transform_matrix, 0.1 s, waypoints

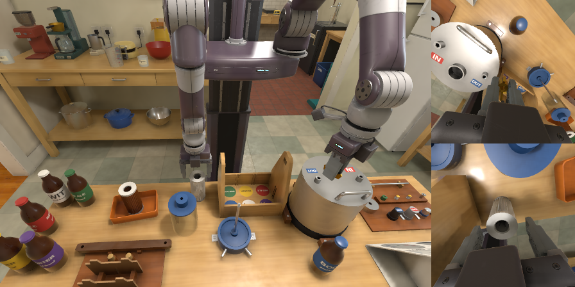R 355 -172 138, 0 0 -100, 0 -100 0, 79. L 523 184 317, -1 0 -100, 47 -88 -1, 18. Base. Camera 851 -145 695, -76 6 -64, 6 100 2
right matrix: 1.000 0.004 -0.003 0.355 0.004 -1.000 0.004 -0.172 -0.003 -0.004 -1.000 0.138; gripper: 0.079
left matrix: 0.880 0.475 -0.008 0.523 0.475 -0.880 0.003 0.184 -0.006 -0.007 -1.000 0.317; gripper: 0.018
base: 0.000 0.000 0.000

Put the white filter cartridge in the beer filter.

right matrix: 1.000 -0.012 0.001 0.355 -0.012 -1.000 0.001 -0.169 0.001 -0.001 -1.000 0.112
left matrix: 0.886 0.464 -0.008 0.523 0.464 -0.886 0.005 0.183 -0.004 -0.008 -1.000 0.317; gripper: 0.000
